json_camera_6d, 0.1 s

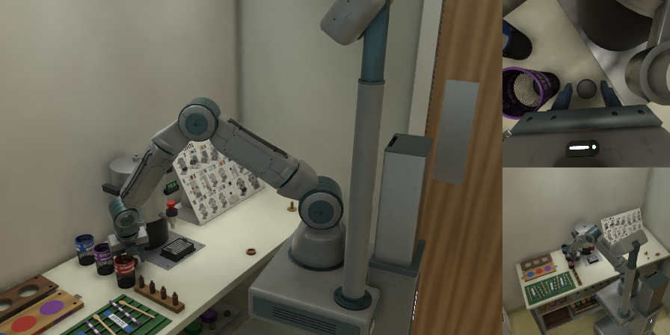R -370 288 1476, -7 74 67, 91 -23 35, 54. Base. Camera 842, -1 -93 -38
{"arm": {"position": [-0.370, 0.288, 1.476], "rotation": [-0.413, -0.631, 0.657, 0.908, -0.230, 0.350], "gripper": 0.054}, "base": [0.000, 0.000, 0.000]}

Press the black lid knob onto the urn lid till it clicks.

{"arm": {"position": [-0.370, 0.288, 1.476], "rotation": [-0.411, -0.632, 0.657, 0.909, -0.226, 0.351], "gripper": 0.054}, "base": [0.000, 0.000, 0.000]}
